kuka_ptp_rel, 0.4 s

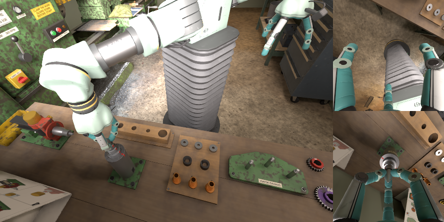R joints 112 27 94 73 40 95 7, 325 -702 244, 2 -5 -100, 70 72 -3, 12, tips 0 -14 146, 12 7 145, -12 7 146. L joints 115 3 -88 82 -106 120 -50, 449 -59 359, 0 0 -100, 0 -100 0, 142, tips 0 82 147, 71 -41 147, -71 -41 147. Torso joints 391. Base. Camera 647 -687 641, -56 36 -75, 61 78 -8

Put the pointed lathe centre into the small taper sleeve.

R: PTP_REL {A1 0.20, A2 0.02, A3 -0.17, A4 -0.24, A5 -0.30, A6 0.27, A7 0.07}
R: GRIP(14.5)
R: SET_thumb({thumb_x 0.0, thumb_y -19.0, thumb_z 8.9})
R: SET_index({index_x 19.8, index_y 12.7, index_z 11.9})
R: SET_middle({middle_x -22.0, middle_y 14.5, middle_z 13.9})
